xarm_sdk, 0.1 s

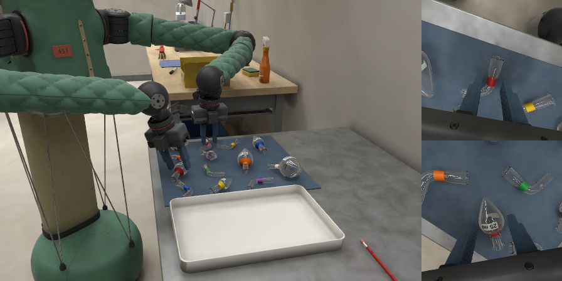R 755 -50 34, 17 25 -95, 94 26 23, 47. L 686 157 26, -5 4 -100, 52 85 0, 28. Camera 1406 -650 488, -61 69 -39, 75 66 0
right.set_servo_cartesian([754.6, -49.7, 34.4, 166.4, -10.8, 108.0])
right.set_gripper_position(361)
left.set_servo_cartesian([685.9, 157.0, 25.8, 179.8, -3.6, 148.4])
left.set_gripper_position(215)

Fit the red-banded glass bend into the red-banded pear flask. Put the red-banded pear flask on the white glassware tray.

right.set_servo_cartesian([756.6, -47.2, 22.9, 166.3, -10.8, 108.0])
left.set_servo_cartesian([685.6, 157.6, 14.2, 179.7, -3.6, 148.3])
